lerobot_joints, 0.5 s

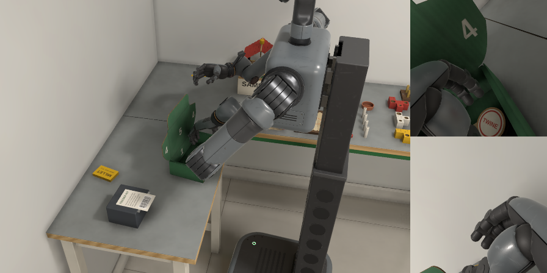R joints -22 81 -28 119 37 38 95, 435 -236 250, 14 99 -8, 98 -13 12, 34, tips 17 21 124, 26 72 125, 6 72 124, -15 73 121. L joints 38 25 -91 112 -1 -87 98, 374 -77 65, 0 -1 -100, -100 9 -1, 61, tips 16 -8 123, 27 -86 125, 6 -86 125, -16 -86 121. Torso joints 753. Base. Camera -43 1265 1152, 24 -76 -61, -96 -29 -1
{"right_j1.pos": -21.9, "right_j2.pos": 80.7, "right_j3.pos": -27.8, "right_j4.pos": 119.2, "right_j5.pos": 36.9, "right_j6.pos": 37.9, "right_j7.pos": 95.4, "right_grip.pos": 36, "right_thumb_x.pos": 16.8, "right_thumb_y.pos": 21.1, "right_thumb_z.pos": 123.7, "right_index_x.pos": 25.8, "right_index_y.pos": 72.3, "right_index_z.pos": 124.9, "right_middle_x.pos": 5.6, "right_middle_y.pos": 71.9, "right_middle_z.pos": 124.5, "right_ring_x.pos": -14.9, "right_ring_y.pos": 72.8, "right_ring_z.pos": 121.0, "left_j1.pos": 38.4, "left_j2.pos": 24.8, "left_j3.pos": -91.3, "left_j4.pos": 111.8, "left_j5.pos": -1.2, "left_j6.pos": -87.1, "left_j7.pos": 97.8, "left_grip.pos": 64, "left_thumb_x.pos": 16.5, "left_thumb_y.pos": -7.9, "left_thumb_z.pos": 123.3, "left_index_x.pos": 27.1, "left_index_y.pos": -85.8, "left_index_z.pos": 124.6, "left_middle_x.pos": 5.6, "left_middle_y.pos": -85.8, "left_middle_z.pos": 124.6, "left_ring_x.pos": -16.1, "left_ring_y.pos": -86.2, "left_ring_z.pos": 121.2, "t1.pos": 753.1, "forward.pos": 0.0, "left.pos": 0.0, "turn_left.pos": 0.0}

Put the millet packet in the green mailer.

{"right_j1.pos": -21.9, "right_j2.pos": 80.7, "right_j3.pos": -27.8, "right_j4.pos": 119.2, "right_j5.pos": 36.9, "right_j6.pos": 37.9, "right_j7.pos": 95.4, "right_grip.pos": 36, "right_thumb_x.pos": 16.9, "right_thumb_y.pos": 20.8, "right_thumb_z.pos": 123.8, "right_index_x.pos": 25.8, "right_index_y.pos": 72.4, "right_index_z.pos": 124.5, "right_middle_x.pos": 5.6, "right_middle_y.pos": 71.6, "right_middle_z.pos": 124.5, "right_ring_x.pos": -15.3, "right_ring_y.pos": 72.7, "right_ring_z.pos": 121.0, "left_j1.pos": 37.8, "left_j2.pos": 41.0, "left_j3.pos": -89.2, "left_j4.pos": 128.4, "left_j5.pos": -0.6, "left_j6.pos": -87.4, "left_j7.pos": 95.0, "left_grip.pos": 65, "left_thumb_x.pos": 16.6, "left_thumb_y.pos": -7.7, "left_thumb_z.pos": 123.3, "left_index_x.pos": 27.3, "left_index_y.pos": -86.0, "left_index_z.pos": 124.6, "left_middle_x.pos": 5.6, "left_middle_y.pos": -86.0, "left_middle_z.pos": 124.6, "left_ring_x.pos": -15.9, "left_ring_y.pos": -86.4, "left_ring_z.pos": 121.2, "t1.pos": 753.2, "forward.pos": 0.0, "left.pos": 0.0, "turn_left.pos": 0.0}
